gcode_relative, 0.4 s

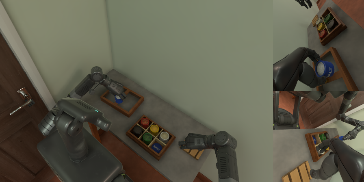R 449 -259 137, 25 18 -95, -58 82 0, 61, tips 15 8 124, 24 85 126, 6 85 125, -10 40 66, -21 39 60. L 446 262 129, 30 8 -95, -24 97 1, 46, tips 15 -15 124, 24 -77 126, 6 -76 125, -10 -42 56, -22 -42 51. Camera -45 -315 1072, 49 42 -76, 66 -75 1

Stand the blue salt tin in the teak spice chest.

T1 G91 G1 X0.1 Y-0.3 Z-0.2 A0.0 B0.0 C0.0 S61.6
T2 G91 G1 X-16.3 Y-91.0 Z1.3 A0.4 B-0.1 C-11.5 S31.6
